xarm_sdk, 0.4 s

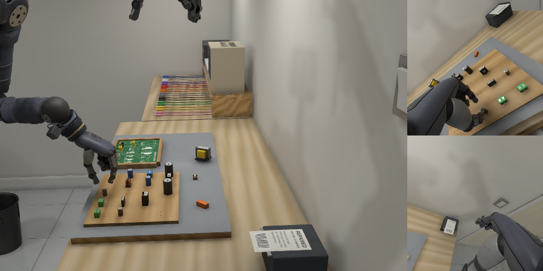R 591 12 528, 0 0 -100, 100 0 0, 96, tips 15 -12 123, 21 106 124, 4 106 125, -13 107 122, -28 104 102. L 319 207 79, 1 1 -100, -95 -32 -1, 11, tips 15 -28 125, 15 -66 126, 6 -43 74, -10 -41 66, -21 -39 60. Camera 878 -752 585, -26 91 -34, 96 27 -2
right.set_servo_cartesian([591.3, 12.0, 527.9, -180.0, 0.0, 90.0])
right.set_gripper_position(850)
right.move_thumb(15.0, -12.0, 123.1)
right.move_index(21.1, 105.6, 124.2)
right.move_middle(4.0, 106.3, 125.3)
right.move_ring(-12.5, 106.7, 121.6)
right.move_little(-28.1, 104.4, 102.2)
left.set_servo_cartesian([319.4, 207.5, 79.0, -179.3, 0.2, -71.3])
left.set_gripper_position(102)
left.move_thumb(15.0, -28.1, 124.7)
left.move_index(15.0, -65.9, 125.7)
left.move_middle(6.4, -43.3, 74.3)
left.move_ring(-9.7, -40.5, 65.8)
left.move_little(-21.3, -39.2, 59.7)

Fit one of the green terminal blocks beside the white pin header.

right.set_servo_cartesian([591.3, 12.2, 528.1, -180.0, 0.0, 90.0])
left.set_servo_cartesian([347.0, 120.9, 70.7, -179.7, 0.1, -71.8])
left.set_gripper_position(100)
left.move_thumb(15.2, -28.7, 124.5)
left.move_index(14.9, -65.6, 125.6)
left.move_middle(6.3, -43.5, 73.9)
left.move_ring(-9.7, -40.4, 65.2)
left.move_little(-21.0, -39.2, 59.8)
